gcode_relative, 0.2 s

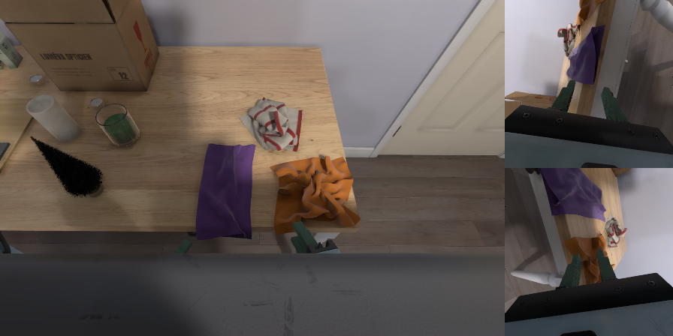R 313 -95 832, 85 26 -46, 47 0 88, 30. L 288 141 778, 88 -38 -28, -30 0 -95, 50. Base. Head 0 58. Camera 163 0 1337, 53 0 -85, 0 -100 0

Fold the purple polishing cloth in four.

T1 G91 G1 X0.0 Y-0.4 Z0.0
